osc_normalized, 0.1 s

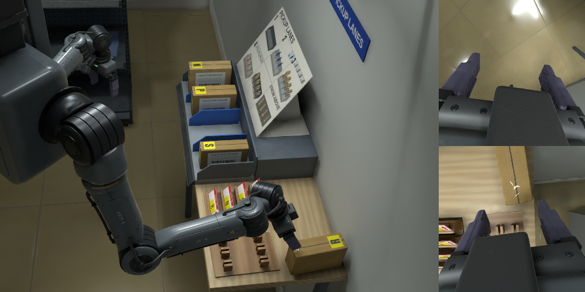R 434 -558 169, 36 -28 -89, -61 -79 0, 77. L 537 315 154, 0 0 -100, 0 -100 0, 94. Base. Camera -436 -890 1397, 58 40 -71, 62 -78 7

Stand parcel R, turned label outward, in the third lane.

[0.016, -0.036, -0.006, 0.000, 0.000, 0.000, -0.65, 0.000, 0.000, 0.000, 0.000, 0.000, 0.000, -1.00, 0.000, 0.000, 0.000]
